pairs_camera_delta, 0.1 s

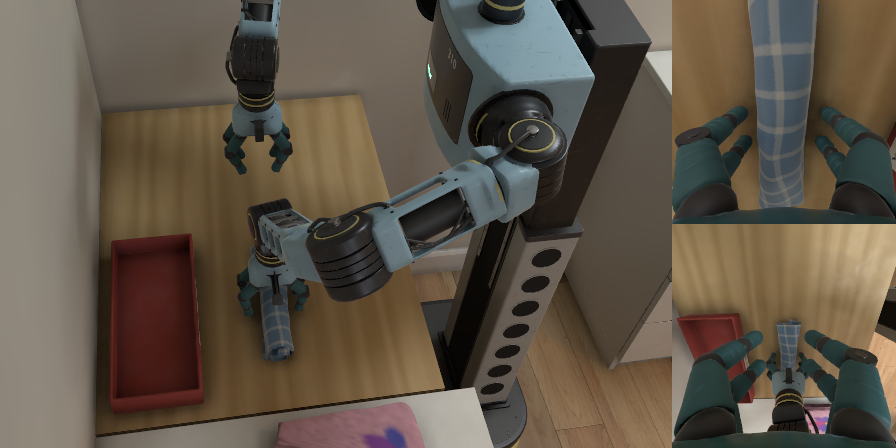R -138 -115 1404, -6 65 76, 99 -8 14, 42, tips 18 -29 131, 19 29 131, -19 30 131, -19 -29 131. L -116 139 1459, -5 64 76, -99 8 -13, 75, tips 19 46 131, 19 -45 131, -19 -45 131, -19 45 131. Base. Camera 1230, 5 -64 -76

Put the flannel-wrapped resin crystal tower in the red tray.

R: position x=+0 y=-2 z=-3 rotation rx=+0.2 ry=+0.1 rz=-0.1 grip=+1 middle middle_x=+0 middle_y=+0 middle_z=+0 ring ring_x=+0 ring_y=-1 ring_z=+0 | L: position x=+0 y=+1 z=+2 grip=+1 thumb thumb_x=+0 thumb_y=+0 thumb_z=+0 index index_x=+0 index_y=+0 index_z=+0 middle middle_x=+0 middle_y=+0 middle_z=+0 ring ring_x=+0 ring_y=+0 ring_z=+0 | base forward=+0 left=+0 turn_left=+0.0
